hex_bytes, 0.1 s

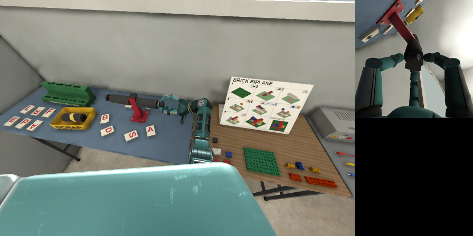R -82 506 493, -98 0 17, -7 -92 -39, 51, tips 0 -34 152, 29 17 152, -29 17 152. Base. Head 86 52. Camera 653, 0 79 62, 100 0 0

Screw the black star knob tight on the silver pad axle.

8067FD80480080A53EA878008008008008008007ED802800800800800800800
